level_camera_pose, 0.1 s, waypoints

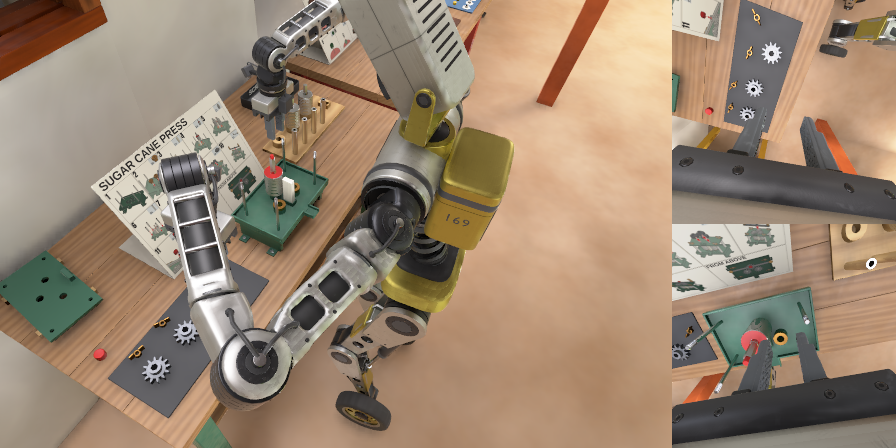R -118 726 862, 0 100 0, 47 1 88, 30. L -198 668 437, 0 100 0, 92 0 -40, 42. Base. Camera 975, 4 79 61, 100 -5 0
R470681465500600500547501588030 L451667359500600500592500460042 B500500500

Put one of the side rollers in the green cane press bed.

R472684479499600499547501588030 L451667359500600501592500460042
